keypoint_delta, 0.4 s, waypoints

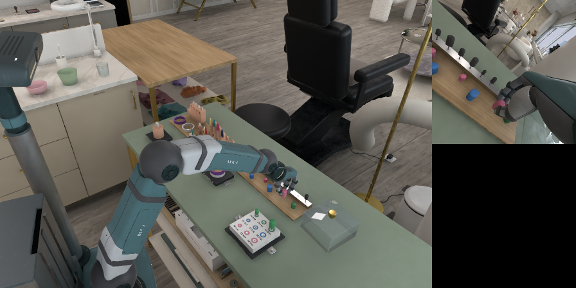R 231 818 833, 4 100 3, 83 -4 56, 12, tips 15 33 124, 24 60 126, 6 60 125. Camera 870, -1 59 81, 100 1 0

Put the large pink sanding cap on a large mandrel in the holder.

R488443548508499506489500493t502516494i499491497m500492497
